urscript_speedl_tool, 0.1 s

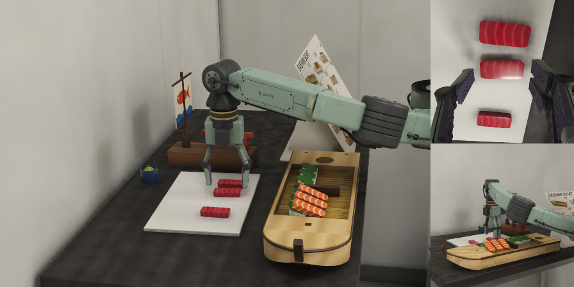R -2 600 1410, 0 100 0, 99 0 -14, 74. Base. Camera 652, -2 34 94, 100 5 0

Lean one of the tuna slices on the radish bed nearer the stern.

speedl(in_tool([0.001, 0.000, 0.050, 0.00, 0.00, 0.00]), a=5)
rq_move(98)
set_base([0.000, 0.000, 0.00])
